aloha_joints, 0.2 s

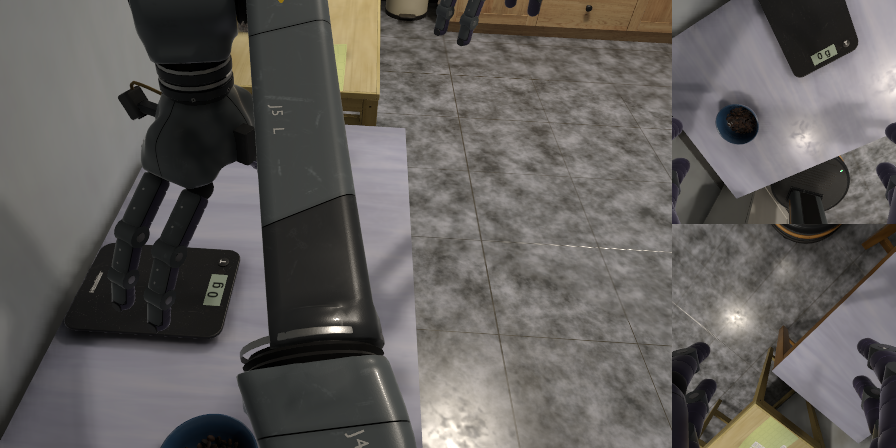R joints 103 33 -89 79 100 -100 -44, 731 -167 310, 0 0 -100, 0 100 0, 151, tips 22 -87 176, 22 87 176, -22 87 176, -22 -87 176. L joints 62 61 -44 102 81 -113 140, 625 398 245, -2 0 -100, 28 -96 -1, 151, tips 22 108 163, 22 -108 163, -22 -108 163, -22 108 163. Torso joints 509. Camera 235 604 662, 54 -51 -67, -66 -75 3
[1.084, 1.072, -0.774, 1.783, 1.420, -1.980, 2.448, 1.00, 0.022, 0.108, 0.163, 0.022, -0.108, 0.163, -0.022, -0.108, 0.163, -0.022, 0.108, 0.163, 1.806, 0.583, -1.552, 1.378, 1.737, -1.750, -0.760, 1.00, 0.022, -0.087, 0.176, 0.022, 0.087, 0.176, -0.022, 0.087, 0.176, -0.022, -0.087, 0.176, 0.509]

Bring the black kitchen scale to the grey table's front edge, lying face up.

[1.175, 0.978, -0.904, 1.617, 1.357, -1.903, 2.498, 1.00, 0.022, 0.108, 0.162, 0.022, -0.108, 0.163, -0.022, -0.108, 0.163, -0.022, 0.108, 0.163, 1.813, 0.595, -1.550, 1.371, 1.739, -1.764, -0.777, 1.00, 0.022, -0.087, 0.176, 0.022, 0.087, 0.176, -0.022, 0.087, 0.176, -0.022, -0.087, 0.176, 0.509]
